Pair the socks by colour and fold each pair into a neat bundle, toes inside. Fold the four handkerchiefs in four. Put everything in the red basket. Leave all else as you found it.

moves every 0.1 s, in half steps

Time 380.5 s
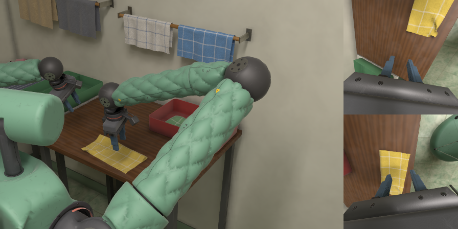C529 R451703548505599516472517405050e545603472 L400691600524589539453546425035e264661560

R492502513497474502500 L510480542530500481500
R494502512497476502500 L512480541529500482500
R494504512498476501500 L514480539529500482500
R492504513498474501500 L512480541530500481500
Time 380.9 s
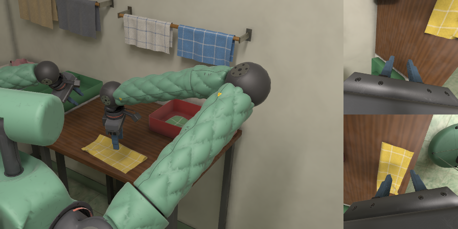C529 R449704551502599514488514402050e547608475 L402688608534577554459564435035e260665558

R491504514497474500500 L512480541530500481500
R491504514497472500500 L515480541530500481500
R491504514497474500500 L517480540529500482500
R493504515497474500500e492524526 L517480540529498482500
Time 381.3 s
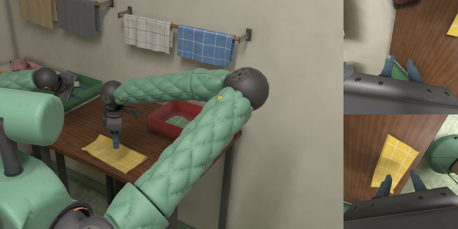C529 R447705555499599512509512401050e547614479 L405684618544556570470583452035e258668556

R492504516496472498500 L518480542532498482500
R492506516496472498500 L518480542532500482500
R492506516497474500500 L517480540530500481500e510500507
R491508514497474500500 L518480539530500481500e510496510
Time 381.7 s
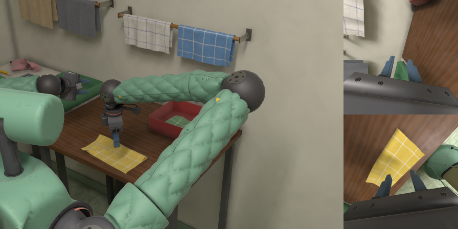C529 R445707559498600509528509404050e546617483 L409681628550534580482594471035e259669557

R492508513497474500500 L521478539530500481500
R492510513496474501500 L521480539530500481500
R493510515497474500500 L521482539530500481500
R492510513496474498500 L521482536530500483500
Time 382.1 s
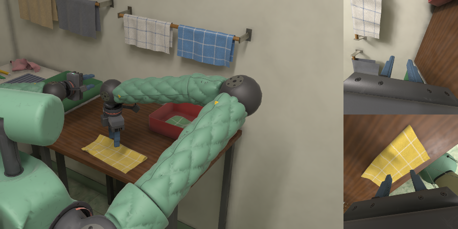C529 R444709562497600506544507410050e545622488 L412678635552512584494599489035e262669560

R491512511496472498500 L521482539532500482500
R492514513497472500500 L524482540532500482500
R493518515499474498500e486528528 L528484542530500481500
R495522514498476497500e483524527 L528482542530500481500
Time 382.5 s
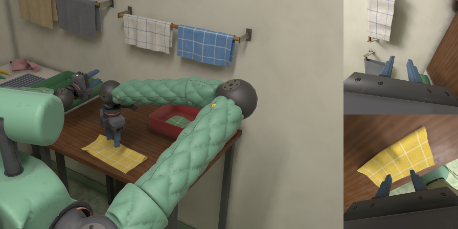C529 R442713565497600503562504422050e543627492 L418675646552485584508599513035e268670566

R494522512498476497500e481526528 L525482541530500481500
R493524510499474498500e486532528 L524484540530500483500e553502543
R494526509499474498500 L522484534530500483500e555502542
R498526504499478498500 L520484525529500482500
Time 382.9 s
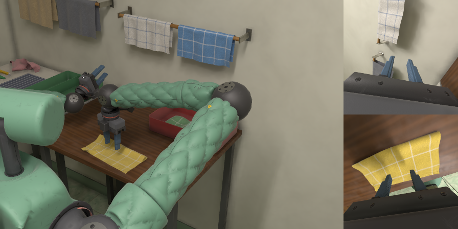C529 R440719568499600501576501435050e541631496 L423673654549461578521592533035e278670574

R498524501499482498500 L516486518525500484500
R499524498499488498500 L511486515521500488500
R500526497 L507488510516500491500
R500520497 L506488505510500493500
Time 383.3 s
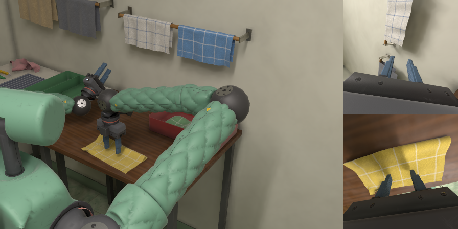C529 R440725569500600499581500442050e540635498 L425671658545445571529584546035e284672578

R500514497 L506492501506500495500
L502494499
R500500497
hold
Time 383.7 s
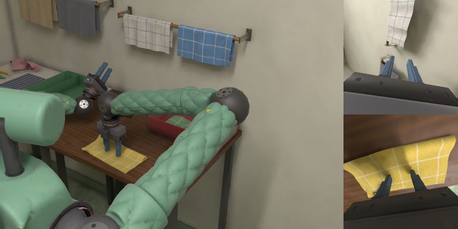C529 R440727569500600500581500442050e540637499 L426670659543442569531582549035e286672579

hold
R500498497
R500500497
R500502497
R500502497
